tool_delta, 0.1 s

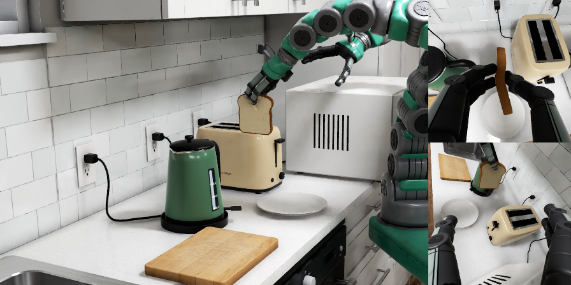R 321 186 1895, -80 47 -37, -57 -44 69, 126, tips 0 -75 146, 12 74 147, -12 74 147. L 108 240 1728, -53 73 42, 63 0 78, 5, tips 0 11 145, 12 -11 146, -12 -11 146. Camera 559, -1 21 98, 100 3 0

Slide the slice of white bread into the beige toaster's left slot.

R500500500500500500500 L529542525499501500498t500499500i500501499m500501500
